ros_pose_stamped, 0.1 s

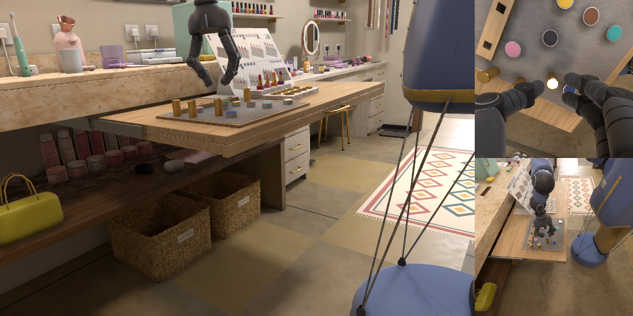R 616 207 925, -6 -2 -100, -97 -23 6, 25, tips 0 -25 176, 15 23 178, -15 23 178. Base. Camera 164 985 987, 44 -84 -31, -89 -44 -7
pose: {position: {x: 0.6155, y: 0.2067, z: 0.9246}, orientation: {x: 0.783, y: -0.621, z: -0.016, w: 0.026}}
gripper: {position: 0.0254}
thumb: {thumb_x: 0.0000, thumb_y: -0.0246, thumb_z: 0.1761}
index: {index_x: 0.0152, index_y: 0.0234, index_z: 0.1781}
middle: {middle_x: -0.0152, middle_y: 0.0232, middle_z: 0.1781}
base: {forward: 0.0000, left: 0.0000, turn_left: 0.000}

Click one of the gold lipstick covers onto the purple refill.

pose: {position: {x: 0.6146, y: 0.2187, z: 0.9074}, orientation: {x: 0.783, y: -0.621, z: -0.016, w: 0.019}}
gripper: {position: 0.0255}
thumb: {thumb_x: 0.0000, thumb_y: -0.0245, thumb_z: 0.1762}
index: {index_x: 0.0152, index_y: 0.0233, index_z: 0.1781}
middle: {middle_x: -0.0152, middle_y: 0.0235, middle_z: 0.1775}
